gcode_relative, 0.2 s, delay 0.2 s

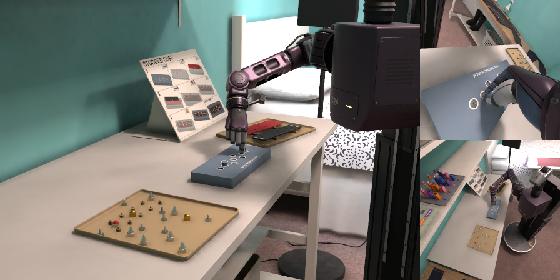R 238 -348 44, 0 0 -100, 29 96 0, 0, tips 14 31 105, 13 47 106, 5 37 59, -8 35 52, -18 33 48. Base. Camera 695 994 475, -25 -93 -27, -97 26 0

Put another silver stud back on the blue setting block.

G91 G1 X0.0 Y0.0 Z0.0 A0.0 B0.0 C0.0 S9.4
M100 (thumb) -0.8 -0.5 0.0
M100 (index) -0.1 2.2 0.0
M100 (middle) 0.0 0.0 1.6
M100 (ring) 0.0 -0.1 1.7
M100 (little) -0.2 0.0 1.0
